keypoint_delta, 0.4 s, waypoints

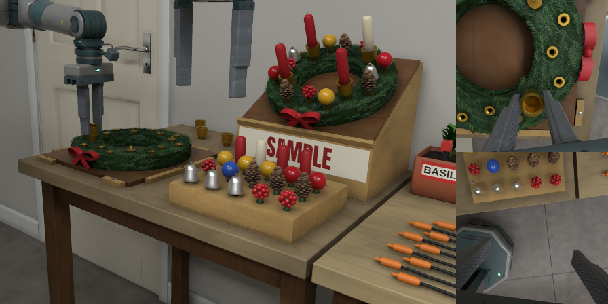R -26 90 717, 0 100 0, 61 0 -79, 128. L -342 278 1193, -1 100 0, -44 0 -90, 34. Base. Camera 358, 1 26 96, 100 -4 0

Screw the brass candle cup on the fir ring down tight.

R500500500 L499501500498500489505499512
